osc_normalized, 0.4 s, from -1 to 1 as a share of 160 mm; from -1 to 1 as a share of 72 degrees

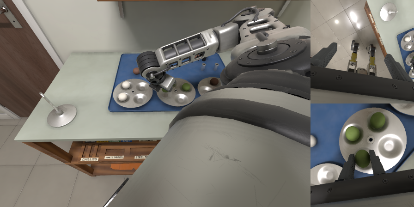R 313 -413 64, 1 -53 -85, -100 -2 0, 33. L 461 108 434, 0 0 -100, 0 -100 0, 110. Base. Head -51 52. Camera 87 -58 480, 39 -48 -79, -78 -63 0

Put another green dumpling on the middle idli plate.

[0.004, 0.001, -0.134, 0.000, 0.000, 0.000, 0.44, 0.000, 0.000, 0.000, 0.000, 0.000, 0.000, -1.00, 0.000, 0.000, 0.000, 0.000, 0.000]
